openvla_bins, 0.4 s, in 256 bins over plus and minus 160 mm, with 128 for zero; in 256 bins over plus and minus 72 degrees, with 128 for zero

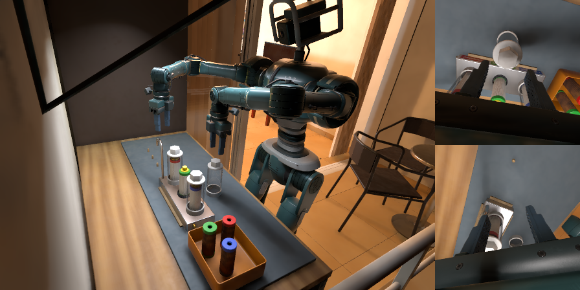R -233 -82 1082, -6 90 44, 41 -38 83, 56. L -3 11 985, -7 90 44, 49 41 -77, 56. Base. Camera 671, 7 -89 -44

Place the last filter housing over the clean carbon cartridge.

122 124 136 132 81 106 129 128 128 129 128 126 127 130 128 128 128
